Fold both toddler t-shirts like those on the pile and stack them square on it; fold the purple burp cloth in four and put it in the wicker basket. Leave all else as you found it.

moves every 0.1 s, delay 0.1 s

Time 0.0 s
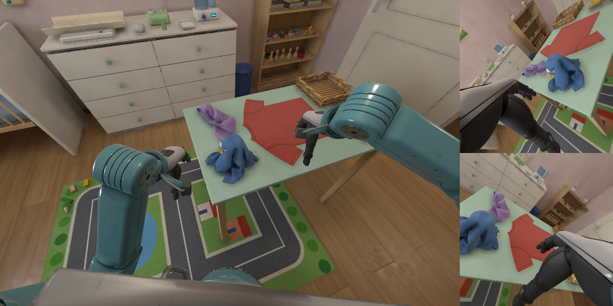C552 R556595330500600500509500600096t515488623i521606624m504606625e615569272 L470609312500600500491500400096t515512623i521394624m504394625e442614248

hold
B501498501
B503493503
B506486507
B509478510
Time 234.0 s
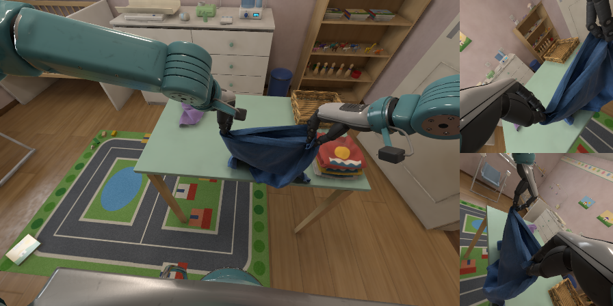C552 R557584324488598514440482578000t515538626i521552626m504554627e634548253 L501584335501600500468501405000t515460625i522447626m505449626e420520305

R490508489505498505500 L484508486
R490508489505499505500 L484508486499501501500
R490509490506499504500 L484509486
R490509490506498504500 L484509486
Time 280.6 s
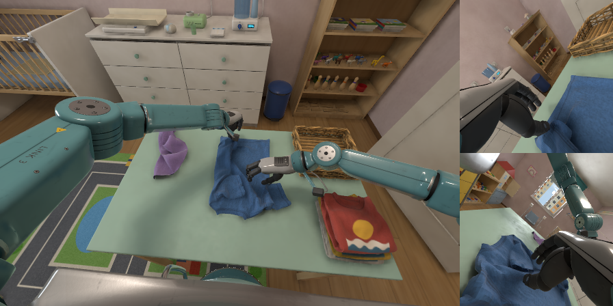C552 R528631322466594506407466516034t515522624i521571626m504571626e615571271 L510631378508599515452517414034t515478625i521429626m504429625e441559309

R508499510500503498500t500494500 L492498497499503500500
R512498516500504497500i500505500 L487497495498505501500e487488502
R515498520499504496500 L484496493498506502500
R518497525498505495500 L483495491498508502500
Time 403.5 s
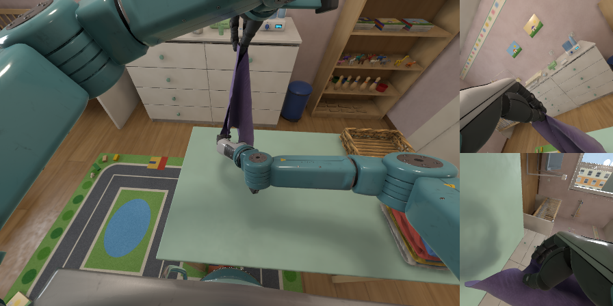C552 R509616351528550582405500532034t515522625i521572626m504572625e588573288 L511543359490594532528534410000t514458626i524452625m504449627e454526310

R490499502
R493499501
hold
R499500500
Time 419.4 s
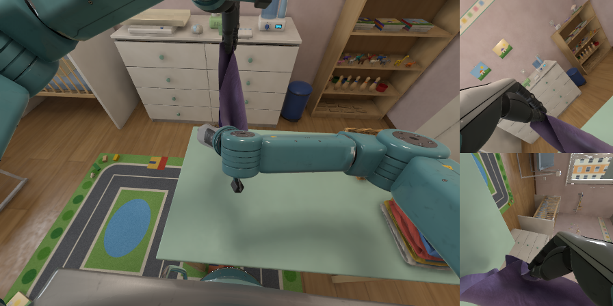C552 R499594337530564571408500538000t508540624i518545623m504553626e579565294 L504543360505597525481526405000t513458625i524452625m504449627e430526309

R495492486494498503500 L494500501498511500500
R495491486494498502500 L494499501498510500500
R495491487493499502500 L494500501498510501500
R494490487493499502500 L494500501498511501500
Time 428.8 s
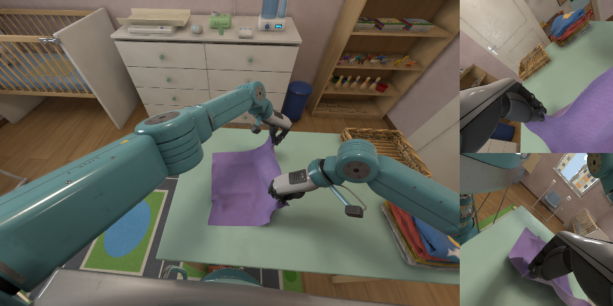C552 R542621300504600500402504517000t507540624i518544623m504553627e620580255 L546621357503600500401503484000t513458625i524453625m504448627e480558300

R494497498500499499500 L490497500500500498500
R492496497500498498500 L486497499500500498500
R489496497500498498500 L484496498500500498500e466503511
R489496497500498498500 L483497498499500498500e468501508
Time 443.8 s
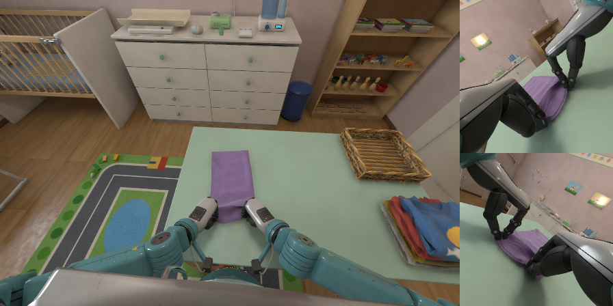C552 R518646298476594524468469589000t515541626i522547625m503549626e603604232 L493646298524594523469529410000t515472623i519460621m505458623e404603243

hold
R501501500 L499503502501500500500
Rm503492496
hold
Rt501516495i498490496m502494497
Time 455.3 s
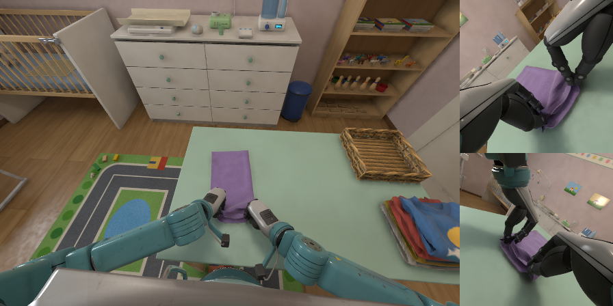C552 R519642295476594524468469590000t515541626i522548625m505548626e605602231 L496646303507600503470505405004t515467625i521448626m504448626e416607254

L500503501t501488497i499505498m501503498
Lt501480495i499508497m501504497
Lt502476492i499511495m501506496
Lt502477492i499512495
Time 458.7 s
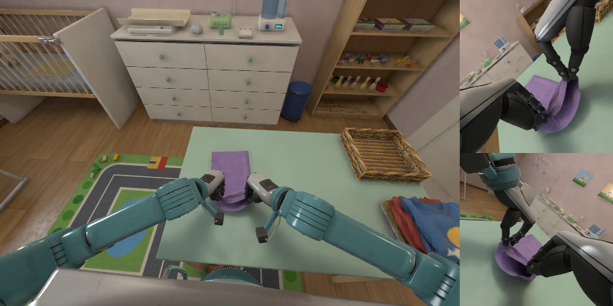C552 R519625305481598510465483592000t515541626i522548625m505548626e603599250 L496633311512599500467504406000t516465625i522450626m505450625e415603262

R500490515497500499500e497493519 L500493511498500500500
R500492515497499498500 L501494511498500500500
R499493515497499498500 L501495511497500500500
R499493515497500499500 L500496511497500501500
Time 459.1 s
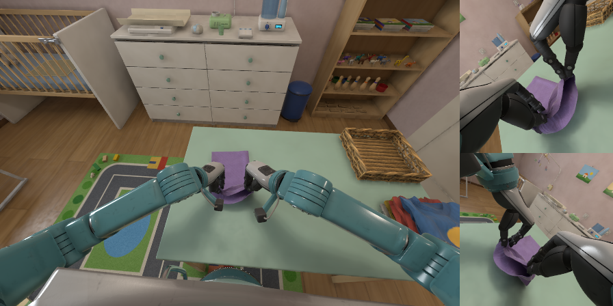C552 R519621312483598506464488592000t515541626i522548625m505548626e601597258 L496630315512599497467501406000t516465625i522450626m505450625e416602267

R499494516496500499500 L499496512497500501500
R500494517496499498500 L500497513497501501500
R500495517496499498500 L500497513497501501500
R500495517496499499500 L500498513497500501500
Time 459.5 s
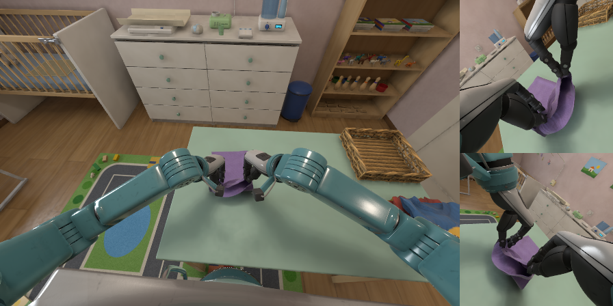C552 R519618318485599500463494593000t515541626i522548625m505548626e598594264 L496628320510599492466496406000t516465625i522450626m505450625e418600272

R500496517496500499500 L500498513497500501500
R500497517497500498500 L500498513497500501500
R500498518497500498500 L500498513498501501500
R499499517496499498500 L500500512498501501500
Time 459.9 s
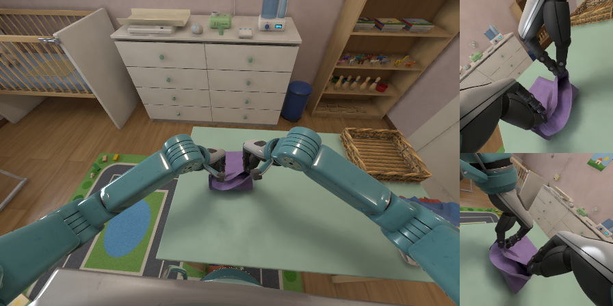C552 R519617325487599494462500593000t515541626i522548625m505548626e595591271 L496627326509599487466491406000t516465625i522450626m505450625e421599276

R499501517496499499500 L500501512497500501500
R500502517497500499500 L500502511497500501500
R500504517497500499500 L500502511498500501500
R500506517497499499500 L500504511498500501500m500507497
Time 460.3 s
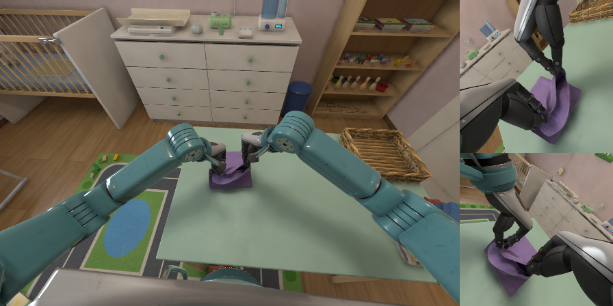C552 R519617333489599488461507592000t515541626i522548625m505548626e591588276 L496627331507598483466487407000t516465625i522450626m505450625e423597280

R500507517498499498500 L500505511498500501500
R500507517498500498500 L500505511498501501500
R499508516497500499500 L500506510498501501500
R499509516497500499500 L500506510498500501500
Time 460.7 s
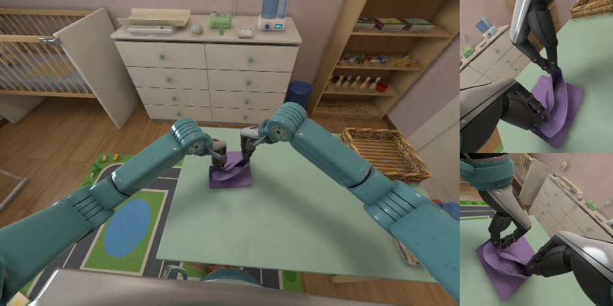C552 R519620340492598484461512591000t515541626i522548625m505548626e587586280 L496629335505598480465483408000t516465625i522450626m504451626e426596282

R500509515497500499500 L500506509497500501500
R500509513497499499500 L500506509
R500509513498499499500 L500506509498500500500
R499510512498500499500t502513496i499492497 L500506508
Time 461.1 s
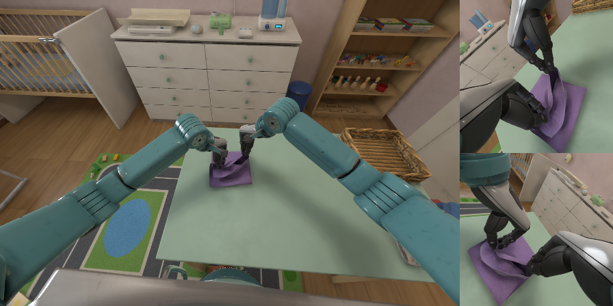C552 R519624346493598479460517590000t514542625i521548625m505547625e582584283 L496632339504597476465479409000t516465625i522450626m504451626e428594285

R500511512498500499500t502515495i499491496m500496498 L500506508499500501500
R500512511498500499500t502517494i498490496m500495498 L500507507499501501500
R500513510498500499500t501502499i499502500m499504500 L500508507499501501500
R499513510498499499500 L500508507498500501500
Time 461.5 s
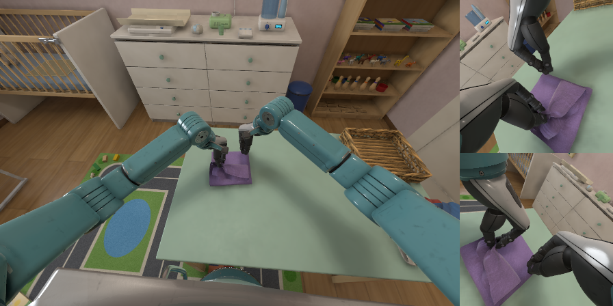C552 R519628351495597475460521589000t514542625i522548625m504547625e577582286 L496635342503597474465477409000t516465625i522450626m504451626e430594286

R500514510498499499500m500503500 L500508508
R500515510498500499500t501504499 L500509507499500500500
R500516509498500499500i500501500 L500509506499500500500
R500514508499500499500 L500508506499500501500
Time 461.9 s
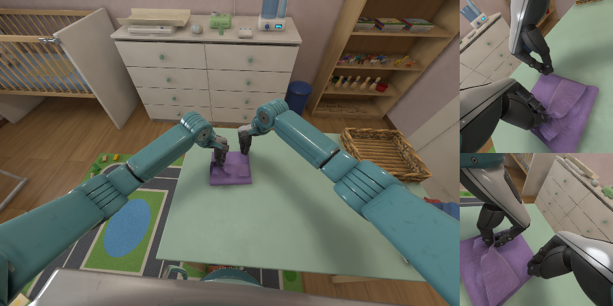C552 R519635355496596472460524588000t513540625i521548625m504550625e571580288 L496638345502596472465475410000t516465625i522450626m504451626e433593287

R500512507499500499500t502504499i500502501 L500507505499500501500
R499510505 L500505503
R500507503499500499500 L500504502499500500500
R500503501
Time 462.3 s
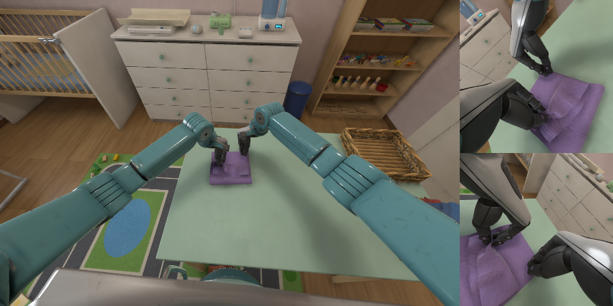C552 R519640358498595470460527588000t514540625i521550625m504550625e566579289 L496641347501596470465473410000t516465625i522450626m504451626e435592288

Rt501503499
L500500500
hold
Rt501504499
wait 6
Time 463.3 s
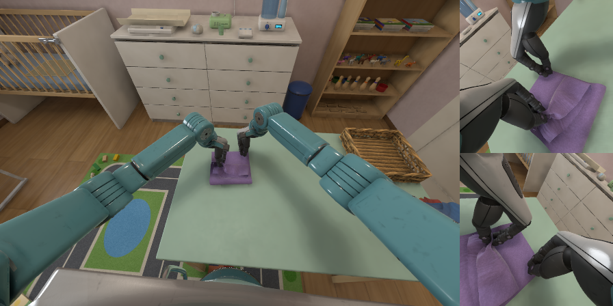C552 R519641358498595469460527588000t514541625i521551626m504551625e564578290 L496642348501595470465472411000t516465625i522450626m504451626e435592289

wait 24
Rt502504499i500499500
hold
hold
Ri500498499
hold
hold
Rt501505498m500499499
hold
hold
hold
hold
Rt501505499
hold
hold
hold
Rt501504498
hold
hold
Rt501505499
R500500500501500500500t501504499
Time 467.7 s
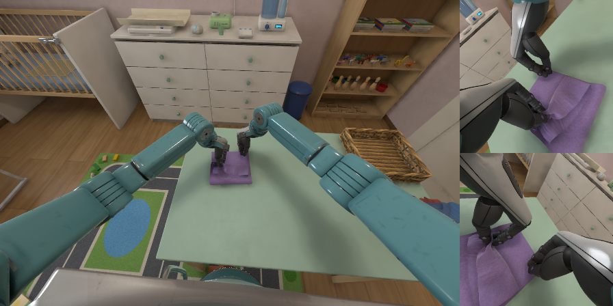C552 R519641358498595469460527588000t514542624i521551625m504551625e565578290 L496642348501595470465472411000t516465625i522450626m504451626e435592289

R500498499502500501500t501496500i500506501m500507501
R501496497504499502500t501481501i501517502m500516501
R501493494507499503500t501476501i501524501m500526501
R501490491509499503500t500477500i500519500m500520500
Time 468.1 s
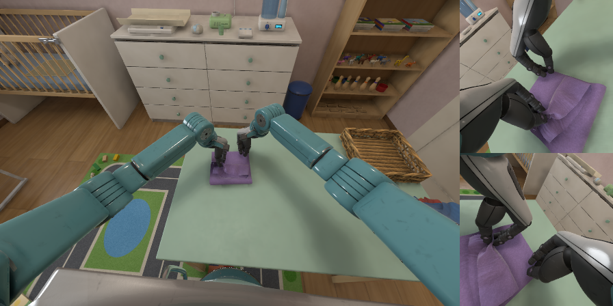C552 R519640358497596474459522588013t515532625i522561627m504561626e568580288 L496642348501595470465472411000t516465625i522450626m504451626e435592289

R501489489511499504500t500487499i499514498m500514499e530513486
R500489487512498505500
R500491485513498505500
R500494484513499505500
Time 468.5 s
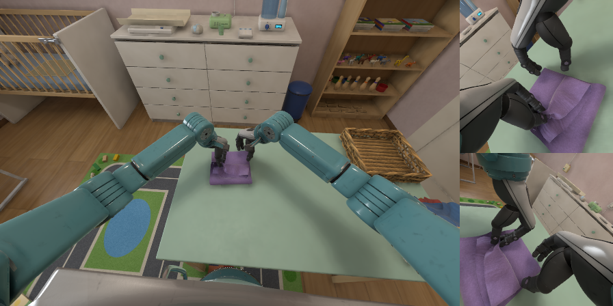C552 R519635353491599491456504590048t514515624i521578625m504579625e580586282 L496642348501595470465472411000t516465625i522450626m504451626e435592289

R499497483512500505500
R498499481511500505500
R496500478511501505500
R494500475511503506500
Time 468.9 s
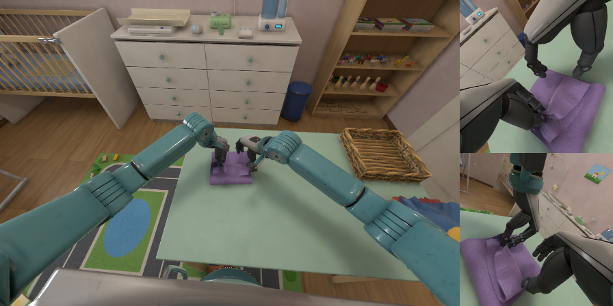C552 R518634346484598509457485589049t514515624i521579625m504579625e589593272 L496642348501595470465472411000t516465625i522450626m504451626e435592289

R494501475511503506500
R494502478510502505500
R495503486509502504500
R496505493507502504500
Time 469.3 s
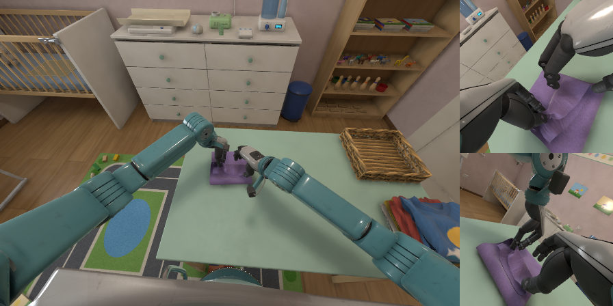C552 R515634337477594525462468587049t514515624i521579625m504579625e591601258 L496642348501595470465472411000t516465625i522450626m504451626e435592289

R498510497
R499514499
R499513501
R499510500
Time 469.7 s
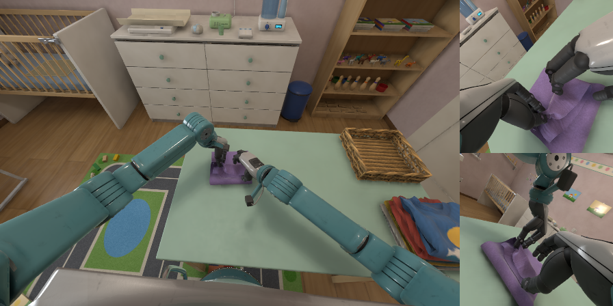C552 R514638336475592530464463586049t514515624i521579625m504579625e590605253 L496642348501595470465472411000t516465625i522450626m504451626e435592289

R500506500
hold
R500500500
hold
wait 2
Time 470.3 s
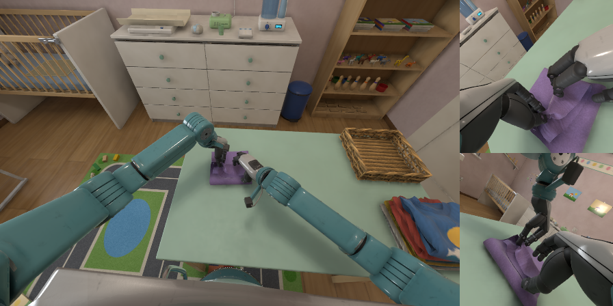C552 R514640336475592529464463586049t514515624i521579625m504579625e589605252 L496642348501595470465472411000t516465625i522450626m504451626e435592289

R501501501
R501501503
R502501505
R502502506
R502502507
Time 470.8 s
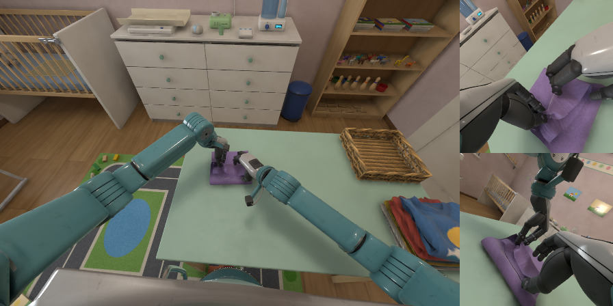C552 R515641337475592529464463586049t514515624i521579625m504579625e589605253 L496642348501595470465472411000t516465625i522450626m504451626e435592289

R501501508
R501500509
R500500509
R500500509
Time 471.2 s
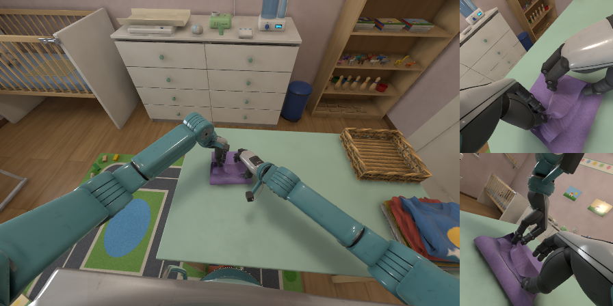C552 R515641341475592529464463586049t514515624i521579625m504579625e589604255 L496642348501595470465472411000t516465625i522450626m504451626e435592289

R500500509
R501501509
R500500509
R500499509
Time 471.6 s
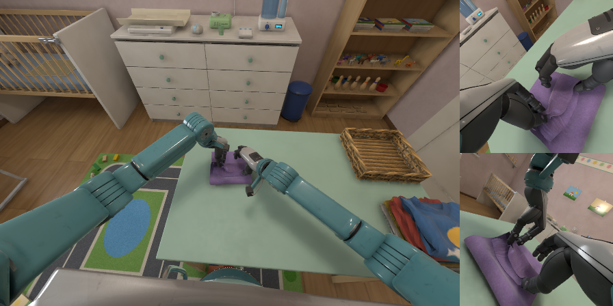C552 R515641345475592529464463586049t514515624i521579625m504579625e588603258 L496642348501595470465472411000t516465625i522450626m504451626e435592289

R500499509
R500500509e499496509
R500500510e499495509
R501500510e498496507
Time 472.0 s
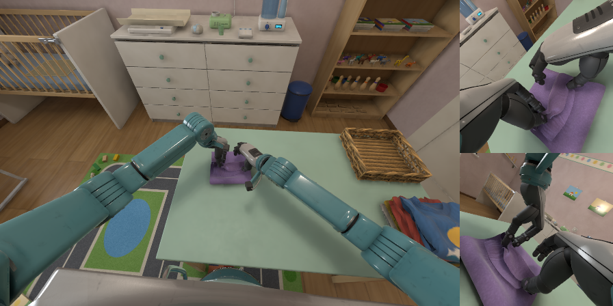C552 R515641349475592529464463586049t515515624i521579625m504579625e587601261 L496642348501595470465472411000t516465625i522450626m504451626e435592289

R500499509e498497507
R500499507e498497506
R500499507e498497505
R500499506e498498504
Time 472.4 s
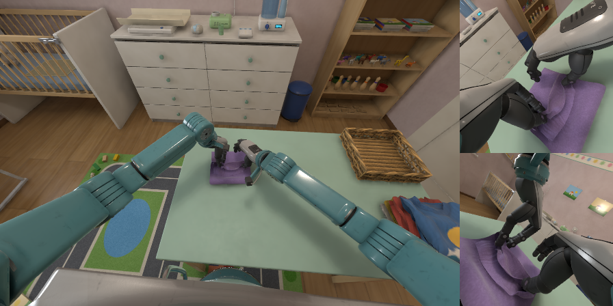C552 R515641352475592529464463586049t515515624i521579625m504579625e586600264 L496642348501595470465472411000t516465625i522450626m504451626e435592289

R499500503e499499503
hold
R500500501
hold
hold
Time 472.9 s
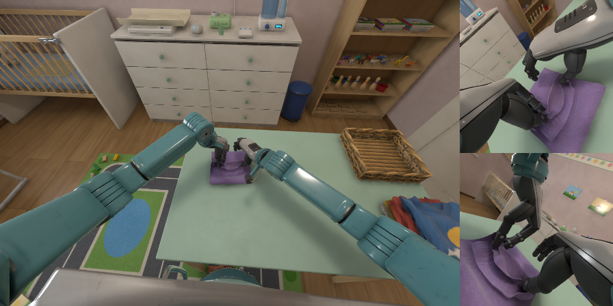C552 R515641354475592529464463586049t515515624i521579625m504579625e585599266 L496642348501595470465472411000t516465625i522450626m504451626e435592289

R500500501
R500500503
R500500505
R501500506
R501500507
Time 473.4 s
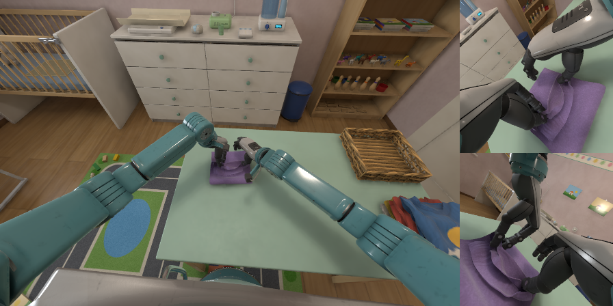C552 R515641355475592529464463586049t515515624i521579625m504579625e585599267 L496642348501595470465472411000t516465625i522450626m504451626e435592289

R501500509
R501500509
R501500509
R501501509
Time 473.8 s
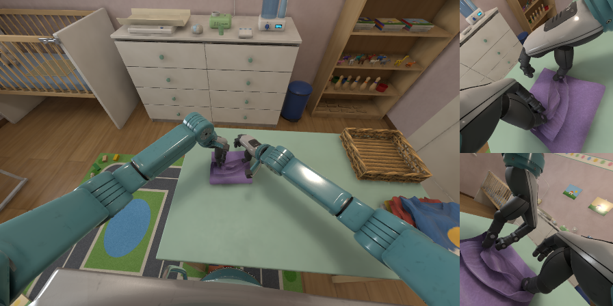C552 R516641359475592529464463586049t515515624i521579625m504579625e584597269 L496642348501595470465472410000t516465625i522450626m504451626e435592289

R500500509
R501500509
R501500509
R501500510
